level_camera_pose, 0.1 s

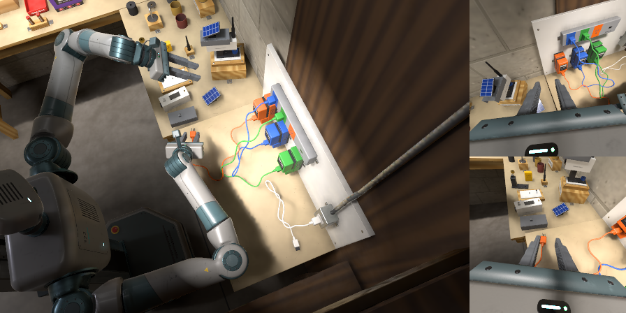R -210 1164 535, 2 70 72, 100 0 -2, 39. L -171 960 688, 76 64 12, 16 0 -99, 39. Base. Camera 1278, -3 93 36, 100 3 0
R448791384502570572600500498039 L457740422576564512516500401039 B500500500

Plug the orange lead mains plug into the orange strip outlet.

R445801385499570572600500502039
